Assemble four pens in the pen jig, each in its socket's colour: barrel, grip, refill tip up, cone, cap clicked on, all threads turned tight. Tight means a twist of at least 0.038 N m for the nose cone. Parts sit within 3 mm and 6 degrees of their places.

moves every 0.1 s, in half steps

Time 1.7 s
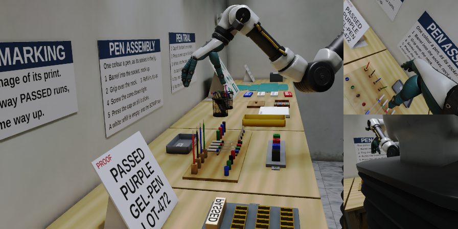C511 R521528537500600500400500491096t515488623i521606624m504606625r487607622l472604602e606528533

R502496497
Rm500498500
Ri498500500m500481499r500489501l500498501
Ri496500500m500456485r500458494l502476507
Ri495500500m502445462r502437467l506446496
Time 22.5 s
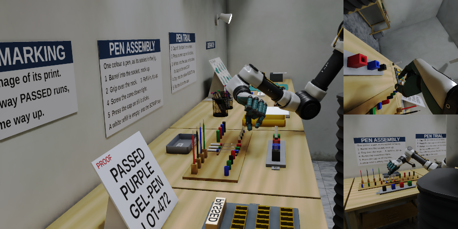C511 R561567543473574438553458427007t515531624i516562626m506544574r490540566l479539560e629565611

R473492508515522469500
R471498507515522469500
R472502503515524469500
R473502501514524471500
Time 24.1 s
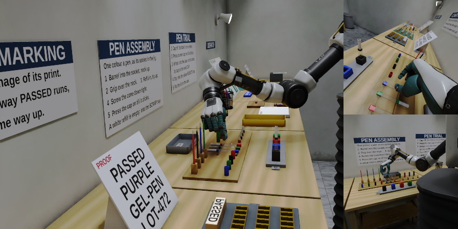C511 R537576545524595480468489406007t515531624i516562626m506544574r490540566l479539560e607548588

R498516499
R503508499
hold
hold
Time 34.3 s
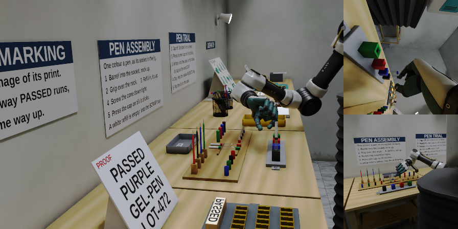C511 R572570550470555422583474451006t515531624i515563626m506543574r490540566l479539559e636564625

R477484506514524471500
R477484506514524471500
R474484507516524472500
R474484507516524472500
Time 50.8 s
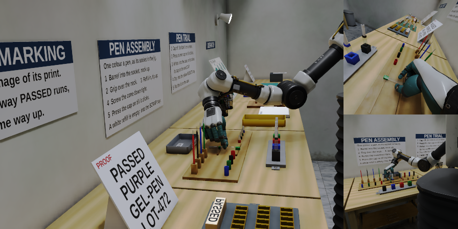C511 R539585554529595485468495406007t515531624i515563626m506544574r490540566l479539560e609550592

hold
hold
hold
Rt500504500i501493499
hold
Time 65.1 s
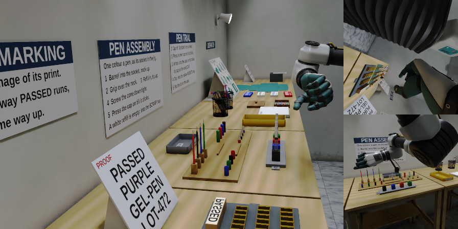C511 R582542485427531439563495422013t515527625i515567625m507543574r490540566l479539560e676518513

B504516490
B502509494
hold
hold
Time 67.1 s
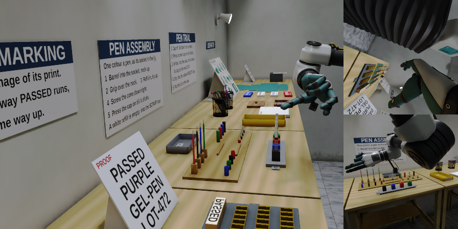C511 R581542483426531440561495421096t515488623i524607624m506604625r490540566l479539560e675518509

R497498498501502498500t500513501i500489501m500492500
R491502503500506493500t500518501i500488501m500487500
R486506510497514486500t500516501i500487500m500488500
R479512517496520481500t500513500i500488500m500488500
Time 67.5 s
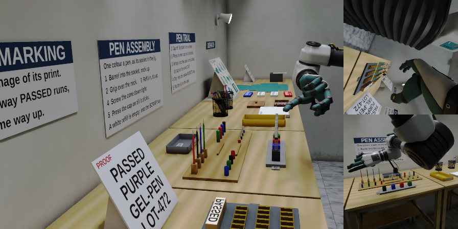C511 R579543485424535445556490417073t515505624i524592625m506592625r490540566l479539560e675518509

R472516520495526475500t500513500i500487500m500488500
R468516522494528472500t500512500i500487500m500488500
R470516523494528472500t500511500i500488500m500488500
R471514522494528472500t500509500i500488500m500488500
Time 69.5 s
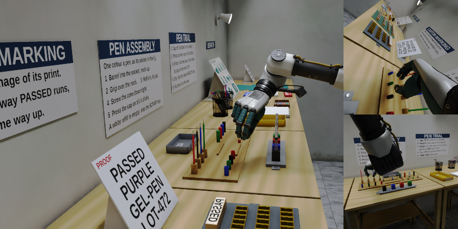C511 R548566512466594496443476422022t515528624i524565626m506566625r490540566l478540560e644526494

R467518524496528473500
R467520524496528473500
R469520525496528473500
R469522525496526473500
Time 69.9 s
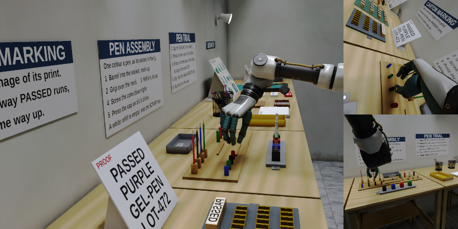C511 R542571517484599497424486436022t515528624i524565626m506566625r490540566l478540560e631523492

R471522522497522476500
R482522512498514484500
R493518503502508494500
R501510498
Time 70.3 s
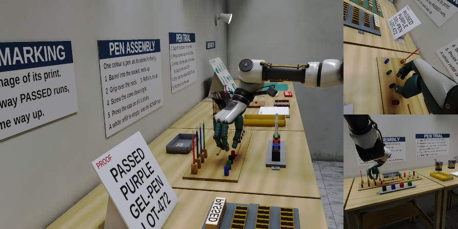C511 R538577521496600497416495446022t515528624i524565626m506566625r490540566l478540560e621517491

hold
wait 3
R501496498
hold
hold
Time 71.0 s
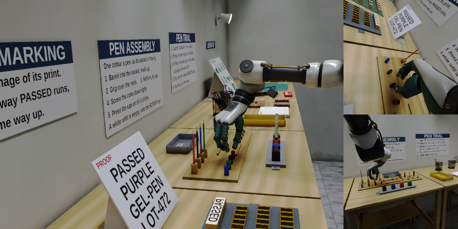C511 R538577521496600498416495446022t515528624i524565626m506566625r490540566l478540560e621518491

hold
hold
hold
R502494497
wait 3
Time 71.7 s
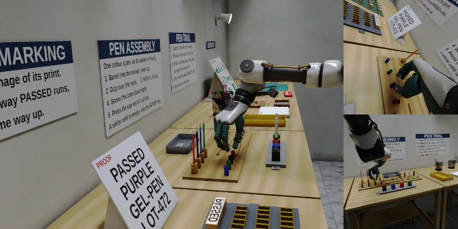C511 R538577520496600498416495446022t515528624i524565626m506566625r490540566l478540560e622518491

R503514502
R506530506498498499500
R507538504
R503534502
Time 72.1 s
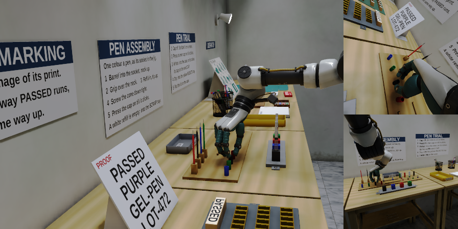C511 R539584522496600497417495445022t515528624i524565626m506566625r490540566l478540560e619515492

R502522497
hold
hold
hold
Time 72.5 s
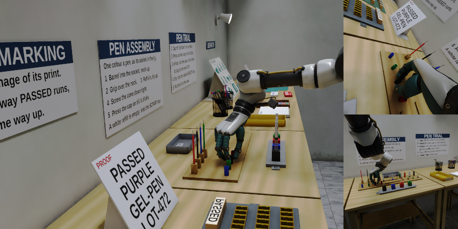C511 R539586522496600497417495445022t515528624i524565626m506566625r490540566l478540560e618514492

Rt500505500i500494500m500495500
hold
Rt500505500i500494500m500495500
Rt500505500i500494500m500495500
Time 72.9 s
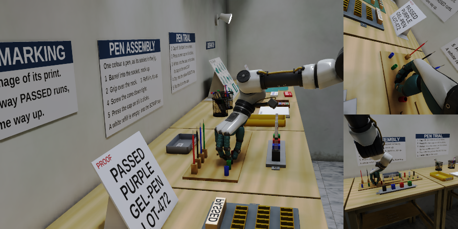C511 R539586522496600497417495445012t515533624i524559626m506560625r490540566l478540560e618514492

Rt500504500i500494500m500495500
Rt500504500i500494500m500495500
Rt500499500i500498500m500495500
Rt500505499i499497499m500499499r500500499
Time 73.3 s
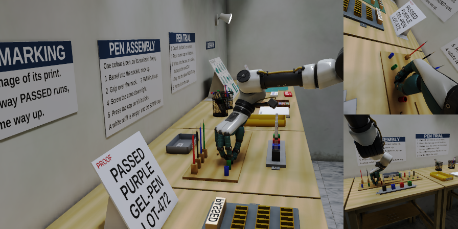C511 R539586522496600497417495445007t515534625i524555626m506556626r490540566l478540560e618514492

Rt501510497i499496498m500498498r500500497l501500498
Rt501512496i499495498m500498498
R501490498m500496498r500500497l501500497
R501478498t501510497i498494498m500494498r500500497
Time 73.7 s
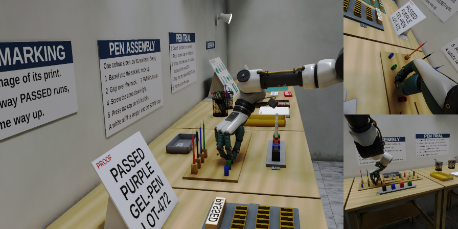C511 R539585522496600497417495445004t515537624i524554626m506557625r490540563l479540557e618514492

R501470498r500500497l501500498
R501466498t501510497r500500497l500500498
R502472497m499494497r500500497l500500498
R502482497l500500498
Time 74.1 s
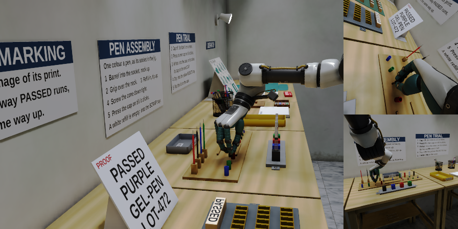C511 R539580522496600497417495445004t515536624i524554626m506556625r490540560l479540555e620516492

Rr500501497l500501498
Rl500501498
hold
R503494499r500501499l500501498
R511480498
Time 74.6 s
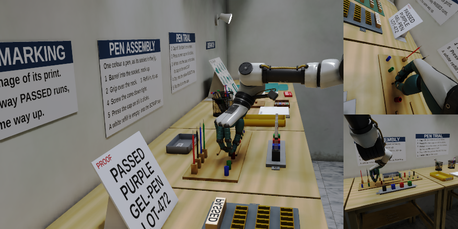C511 R539579522496600497417495445004t515536624i524554626m506556625r490541557l478541552e621516492

R523462498
R538438497r499501499
R550418497
R557408497t501512497i499494498r500502499
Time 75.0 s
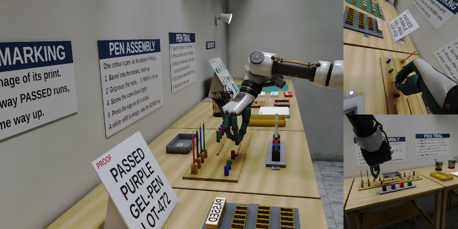C511 R546568522496600497417495445004t515536624i524554626m506556625r490542556l478542551e631522494

R559408498497502501500
R565414500
R573424498
R585448499
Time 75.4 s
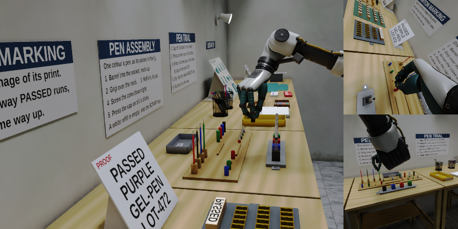C511 R557553522495600497416494446003t515537625i524554626m506556625r490543556l478542551e647522502

R592474499497500498500
R576496498
R548508496496500499500
R519508496
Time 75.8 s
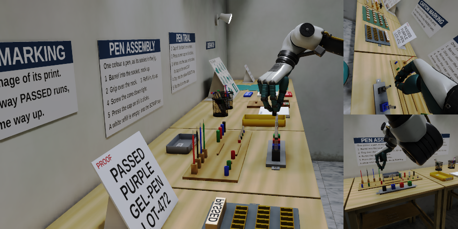C511 R574549523496600495416494446003t515537625i524554626m506556625r490543556l478542551e667516511

hold
R498498499
hold
hold
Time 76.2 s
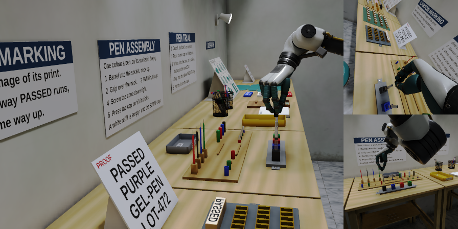C511 R575550523496600494416494446003t515537625i524554626m506556625r490543556l478542551e668516512

hold
hold
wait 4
R499512497501498496500
R498526499502500494500
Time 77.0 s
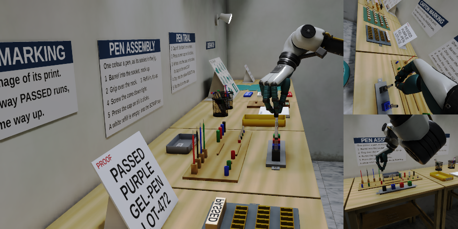C511 R575551523497600494416495446003t515537625i524554626m506556625r490543556l478542551e667516511

R498532499502500494500
R498532499503500495500
R499526497502500497500
R499516497
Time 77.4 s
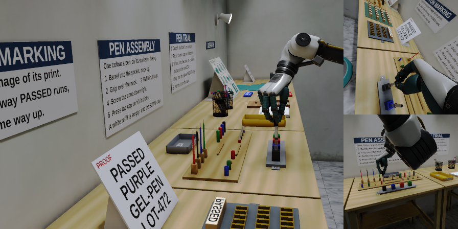C511 R574558523501600496416498446003t515537625i524554626m506556625r490543556l478542551e664520507

R501506498
R501502498
hold
hold
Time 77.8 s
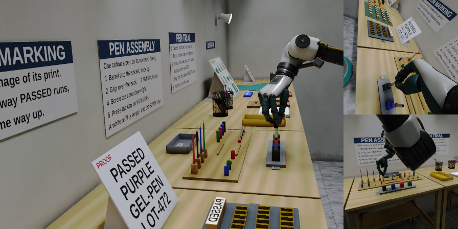C511 R575559523501600496416498446003t515537625i524553626m506556625r490543556l478542551e664521507

R499512497t501514494i498493497
R499524497m500494497
R501530498
R501534498t501514495
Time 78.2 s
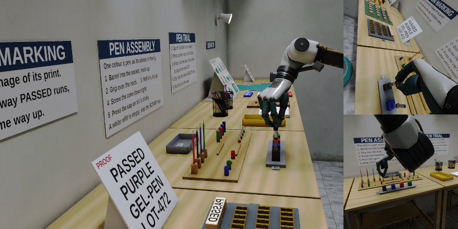C511 R574562523500600496416498446002t515537624i524553625m506556625r490543556l478542551e663522505

R502536497
R502534497
R501524498
R501512498
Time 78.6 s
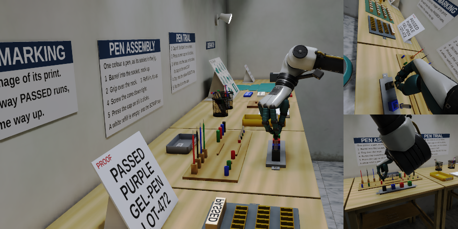C511 R574567523500600496416498446002t515537624i524553625m506556625r490543556l478542551e663523503

R501502498
R501498498
hold
hold
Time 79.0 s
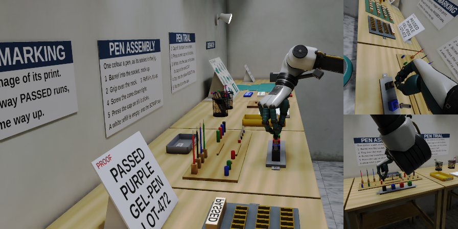C511 R574567523501600496416498446002t515537624i524553625m506557625r490543556l478542551e663523503

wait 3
Rt501507498i499497499m500496499
Rt501500500i500499500m500499500
Rt500498500i500502500m500502500
Rt500496500i500504500m500504500
